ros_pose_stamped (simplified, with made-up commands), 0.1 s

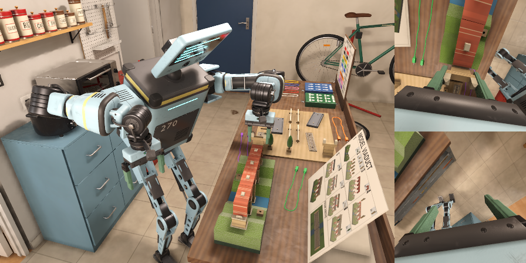R 411 -369 216, 0 0 -100, 0 -100 0, 110. L 488 125 175, 0 0 -100, -88 -48 0, 59. Base. Camera 1094 -734 788, -66 58 -48, 67 74 -5
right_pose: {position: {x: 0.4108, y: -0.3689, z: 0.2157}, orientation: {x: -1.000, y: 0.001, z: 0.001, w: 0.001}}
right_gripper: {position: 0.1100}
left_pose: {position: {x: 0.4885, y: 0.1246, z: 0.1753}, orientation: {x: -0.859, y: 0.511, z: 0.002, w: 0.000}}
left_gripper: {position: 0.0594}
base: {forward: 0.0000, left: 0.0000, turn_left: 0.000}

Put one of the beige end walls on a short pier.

right_pose: {position: {x: 0.4105, y: -0.3691, z: 0.2155}, orientation: {x: -1.000, y: 0.001, z: 0.001, w: 0.001}}
left_pose: {position: {x: 0.4899, y: 0.1198, z: 0.1699}, orientation: {x: -0.858, y: 0.514, z: -0.001, w: -0.003}}
left_gripper: {position: 0.0495}
base: {forward: 0.0001, left: -0.0001, turn_left: 0.000}
